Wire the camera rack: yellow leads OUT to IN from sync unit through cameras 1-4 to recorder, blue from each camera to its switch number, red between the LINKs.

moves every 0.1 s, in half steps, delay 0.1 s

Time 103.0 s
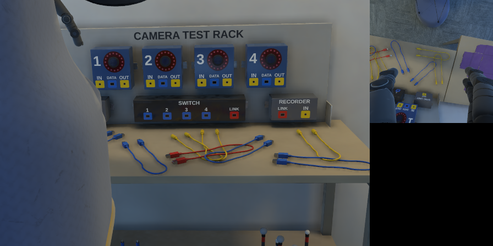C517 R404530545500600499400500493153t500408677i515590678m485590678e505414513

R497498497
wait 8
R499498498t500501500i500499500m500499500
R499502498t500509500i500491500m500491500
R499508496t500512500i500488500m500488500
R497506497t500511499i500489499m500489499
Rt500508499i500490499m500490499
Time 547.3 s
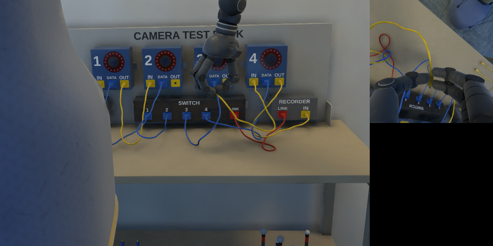C517 R520573566477597504410480462004t500485659i515510660m485512661e596473470

R547484598498552507500
R530504604500544506500
R518528600501526502500e456514562
R510544593502512499500e451514566
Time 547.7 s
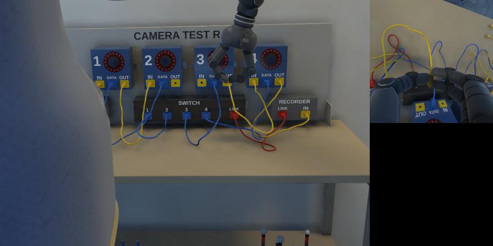C517 R532570586474596511404474499004t500485659i515510660m485512661e592474475

R505542578
R502528561
R500512543
R496504529
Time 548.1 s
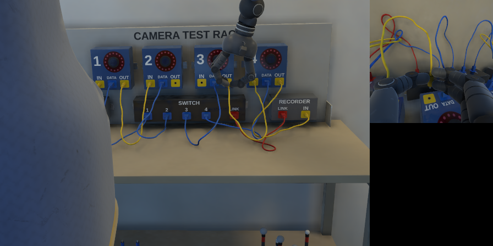C517 R534578604474596512404473504004t500485659i515510660m485512661e582476487

R497498514
hold
hold
R497496497502500499500
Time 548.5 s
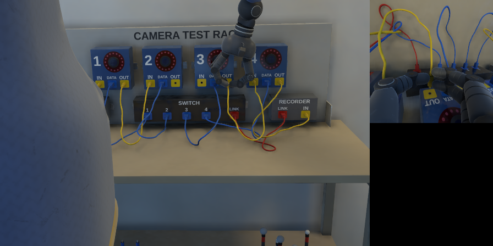C517 R534579608474596513404474504004t500485659i515510660m485512661e579477491

hold
hold
R498496505
R498494511
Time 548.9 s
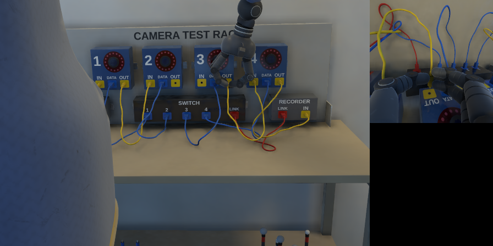C517 R534579608475596513404474503004t500485659i515510660m485512661e580477491

R497494514
R498494511502498499500
R497496510
R498496507
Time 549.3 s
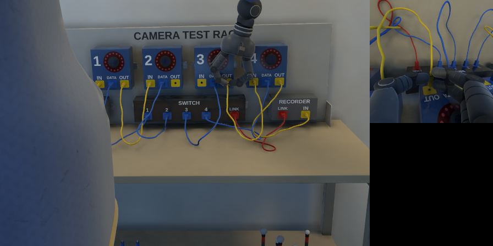C517 R534579611474596514404474503004t500485659i515510660m485512661e577477493

R498496505
R500496504
R500496504
R498496507
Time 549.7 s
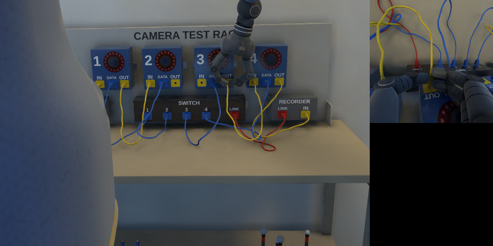C517 R534579613475596514403474502004t500485659i515510660m485512661e576477494

hold
hold
hold
R498494505
R497494510
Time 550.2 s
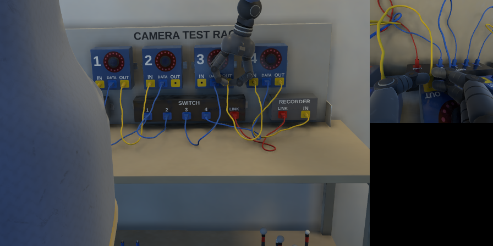C517 R534579614475596514403474503004t500485659i515510660m485512661e576477494

R497496514
R498494516
R497494514
R496494517
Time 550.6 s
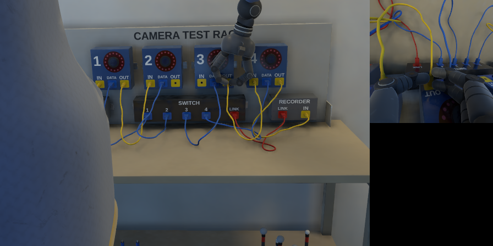C517 R534579615475596514403474501004t500485659i515510660m485512661e575477495

R498494516
Rt500520487i500485491
R497494514
hold
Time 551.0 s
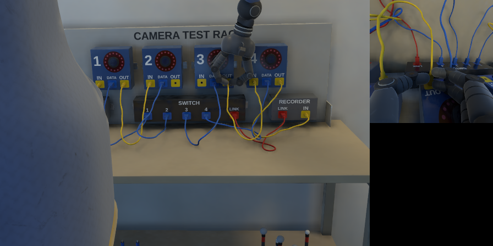C517 R534579615475595516403474500004t500485659i515510660m485512661e575477495

hold
R496494506
R494494496
R494494491
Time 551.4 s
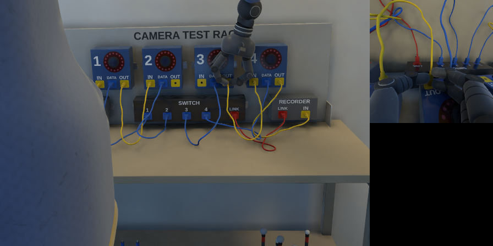C517 R534579615475595516403474500004t500485659i515509660m485512661e575477495

hold
hold
hold
R499494496502500499500i500485491m500482490
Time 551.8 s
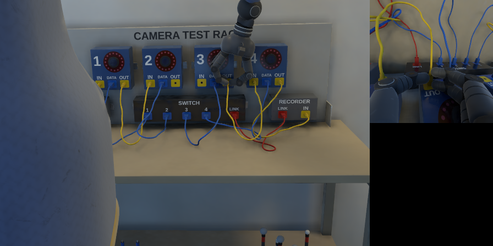C517 R534579615474595515403474501003t500484660i515509660m485511661e576477494

R499494496
hold
Rt500521485i500484490m500481489
hold
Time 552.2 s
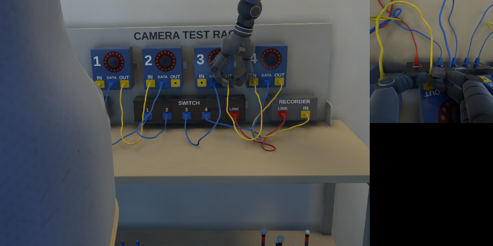C517 R534579615474595517403474501003t500485660i515508661m485511661e577477493

hold
R499496496
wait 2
Rt500522485
Rt500517488i500489492m500486491
Rt500504494i500502496m500499496
Rt500493499i500513499m500510498
Rt500490500i500515500m500512499
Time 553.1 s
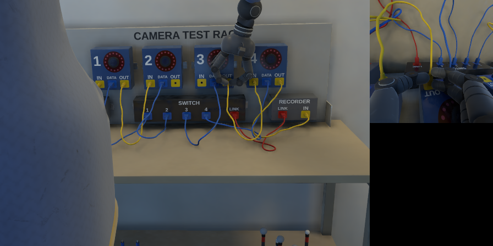C517 R534579615475595516403474501003t500485660i515509660m485512661e577477493

Rt500489500i500513501m500513500
Rt500495500i500506501m500506501
Rm500501500
hold
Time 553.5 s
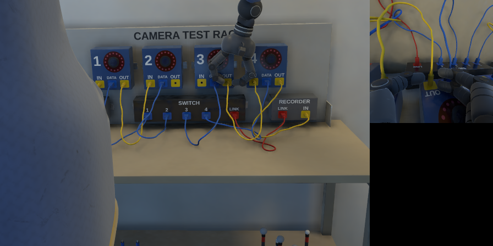C517 R534578614475595516403474501027t500475659i515523660m485524660e577477493

Rm500499500
hold
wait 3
R497496499498500501500
R496494500494502500500
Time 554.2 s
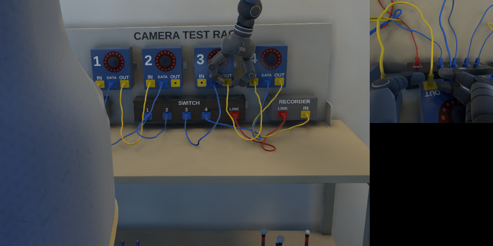C517 R534579614475595516403474501027t500475659i515524660m485523660e577477493

hold
hold
hold
R499498496502504499500
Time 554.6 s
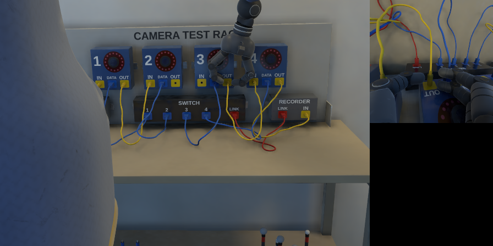C517 R534578615474596514404474502027t500475659i515524660m485523660e575477495

R497500497506506500500
R499500496508506499500
R499500496506506500500
hold
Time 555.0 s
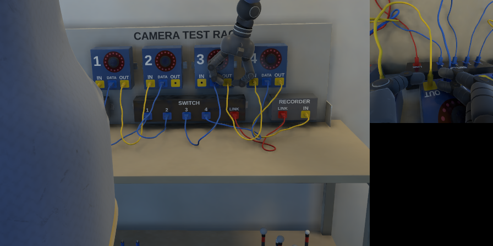C517 R534579615476595518403474504027t500475659i515524660m485523660e578478492

R497498497
hold
hold
R499496496502500499500
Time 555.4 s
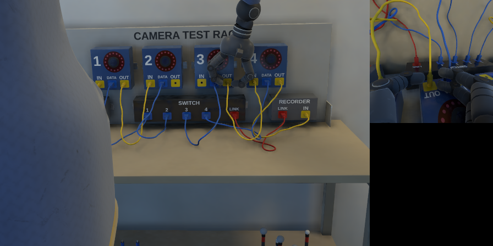C517 R534579615476595520404474505027t500475659i515524660m485523660e579479491

hold
Rt500505500i500495500m500495500
hold
Ri500495500m500495500
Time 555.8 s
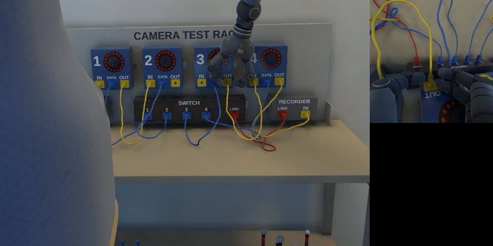C517 R534579614476595521404474505022t500477659i515522660m485521660e580479491

Rt500503500i500495500m500495500
Rt500503500i500495500m500495500
Rt500503500i500495500m500495500
Rt500504500i500495500m500495500
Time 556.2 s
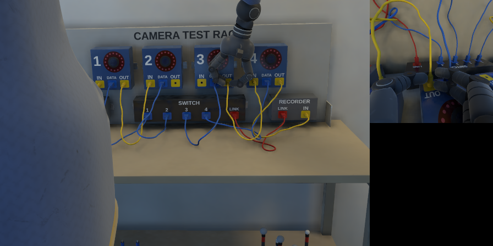C517 R534579614476595521404474505012t500481659i515516660m485515660e580479491

Rt500499499i500495499m500495500
Ri500495499m500495500
Ri500495500m500500499
Rt500504498i500498499m500497498
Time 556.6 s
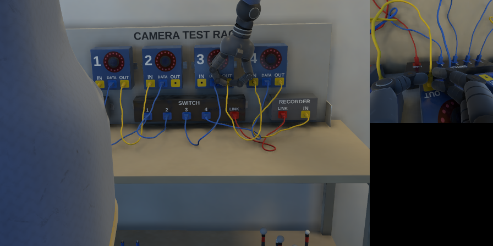C517 R534579614476595521404474505007t500481658i515510660m485511661e580479491

Rt500512495i500494496m500492495
Rt500518491i500490493m500487493
Rt500519489i500488492m500484491
Ri500487492
Rt500519488i500486491m500482490
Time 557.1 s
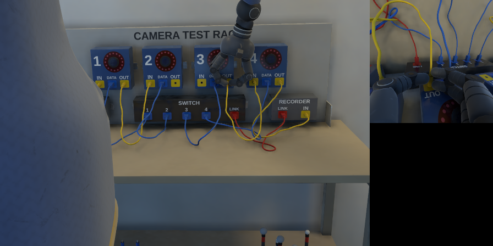C517 R534579614476595521404474505004t500484658i515509660m485512661e580479491

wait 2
R498496501
R497496503
R497496508
R497498510
R498498511
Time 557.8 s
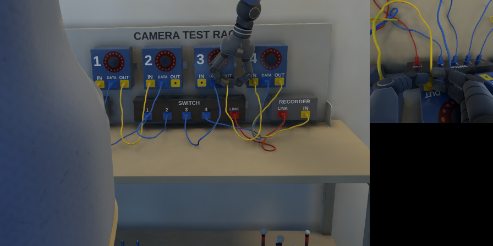C517 R534579615476595521404474505004t500484658i515509660m485512661e579479491

R498496511
R499496513
hold
hold
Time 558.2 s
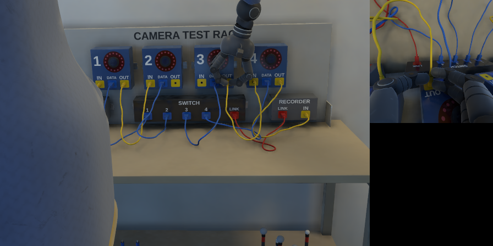C517 R534579615476595521403474505004t500484658i515509660m485512661e579479492

R497498503
R498498494
R497498493
hold
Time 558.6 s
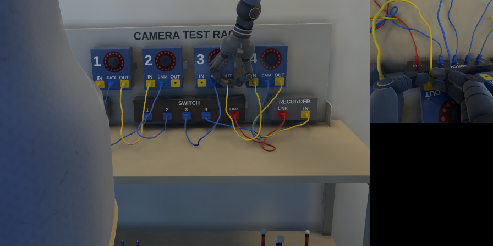C517 R534579615476595521403474505004t500484658i515508660m485512661e579479491

hold
R498494494500500500500
hold
hold
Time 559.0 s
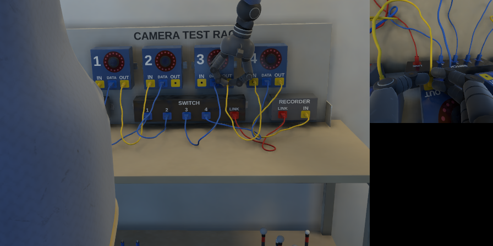C517 R534579615476595522403474505004t500484659i515508660m485512661e580479490

hold
Rt500518488i500487492m500483490
Rt500509494i500496496m500492494
Rt500497500i500508499m500505498
Rt500491500i500515500m500511499
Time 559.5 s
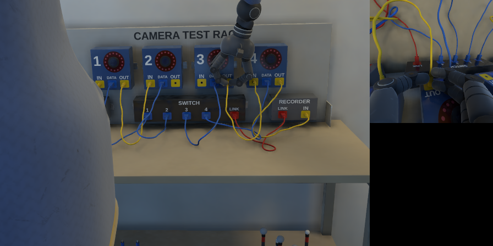C517 R534579615476595521403474505004t500484659i515509659m485512661e580479490

Rt500489501i500515501m500512500
R497496499t500492500i500509501
Rt500498500m500503501
hold
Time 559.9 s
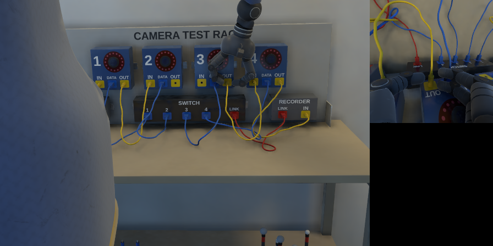C517 R534579614476595521404474505027t500475659i515523660m485524660e580479490

hold
Rm500500499
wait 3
R500476485498500501500t500497500i500502500m500502500
R504458466
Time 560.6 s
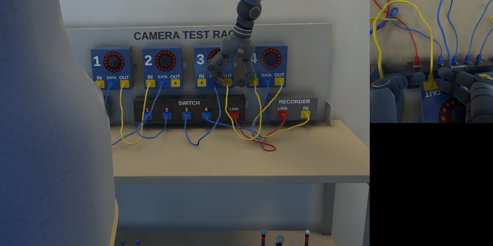C517 R534579614476595521404474505026t500475659i515523660m485524660e580479490

R502456428t500498500
R492468396
R464484387499506498500e555504431
R434498397499514496500e532502455
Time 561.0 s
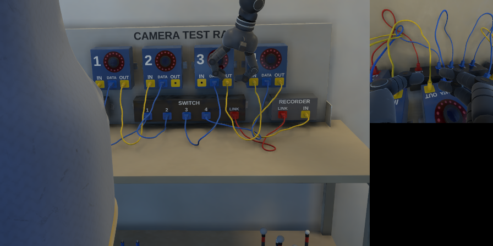C517 R534571601476595521404474505030t500473659i515525660m485525660e590477479

R406510419497522497500e511508485
R392518433497528497500e493510509
R385520442496532495500
R386518444496534495500
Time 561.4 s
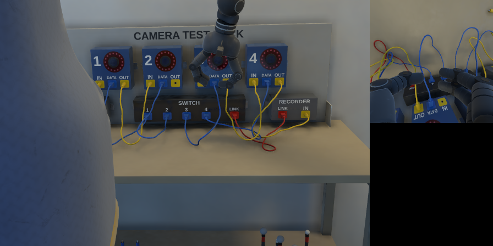C517 R517573583482596523405477521030t500473659i515525660m485525660e593477474

R386518446496536495500
R386520446496538495500e446502566
R384520444496538495500e428478580
R385520442493540494500e410444589
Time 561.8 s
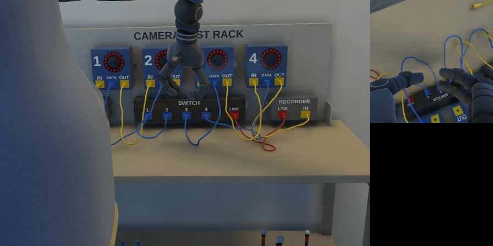C517 R494578571493597525413482546030t500473659i515525660m485525660e584479485

R389520440493542494500e403450587
R391520442494542496500e401480582
R392522439492540497500
R392522439492540497500e391506577
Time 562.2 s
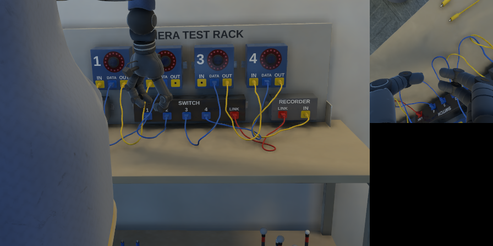C517 R470583559504598521430487571030t500473659i515525660m485525660e564470504

R397522439494536496500e381480570
R400522442494534496500e380476562
R402526442493532498500e379474552
R405528445494530500500e388488544
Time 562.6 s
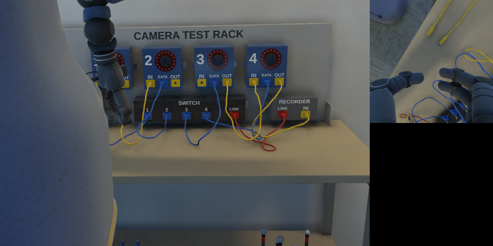C517 R448589546512598515452493587030t500473659i515525660m485526660e538467520

R422546453496526500500e396500536
R443570464496522500500e415516529
R468576478496514500500e445534519
R487562490498506501500
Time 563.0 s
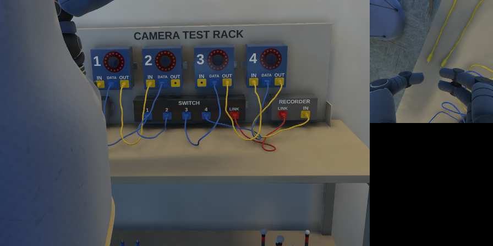C517 R432599536515598509470496595030t500473659i515525660m485526660e514465528

R497536497
hold
R499500498
hold
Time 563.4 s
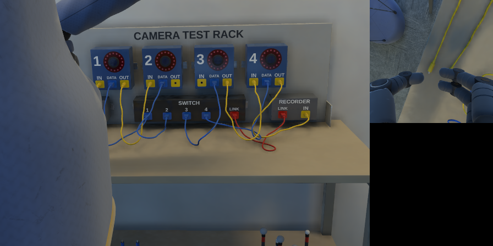C517 R430609535515599507472497596030t500473659i515525660m485526660e511471530

hold
hold
hold
R500498500
hold
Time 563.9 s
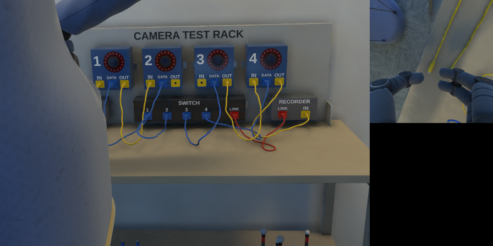C517 R430609535515599507472497596030t500473659i515525660m485526660e511472530

hold
hold
R497500497
R495504498500502500500
R493506498500504500500
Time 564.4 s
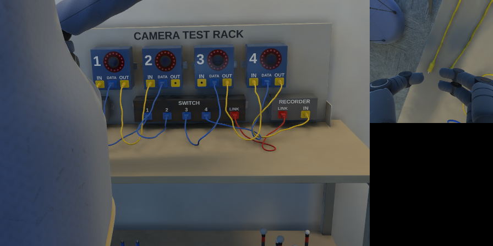C517 R430609535515599507472497596030t500473659i515525660m485526660e511472530

R493508498
R495508498500502500500
R495508498500502500500
R493508498500504500500
